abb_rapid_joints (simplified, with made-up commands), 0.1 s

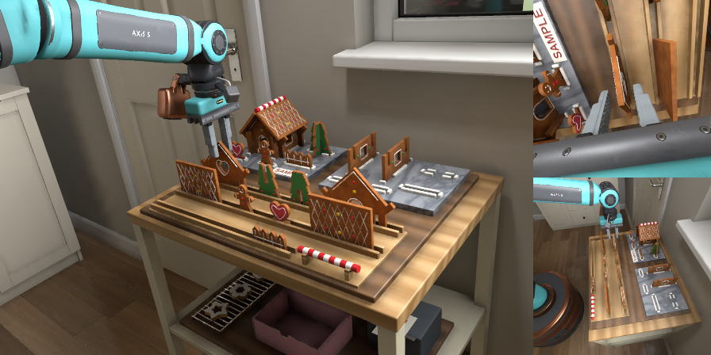R joints -27 7 99 0 74 -80, 647 294 114, 0 0 -100, -96 -29 0, 32. Camera 238 -586 482, 46 78 -42, 83 -55 -13
MoveAbsJ [-26.7,6.6,99.2,-0.1,74.0,-79.9], v10, fine, tool0;
g_MoveTo 31.6;

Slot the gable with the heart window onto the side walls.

MoveAbsJ [-26.6,7.2,102.0,0.2,70.4,-80.1], v200, fine, tool0;
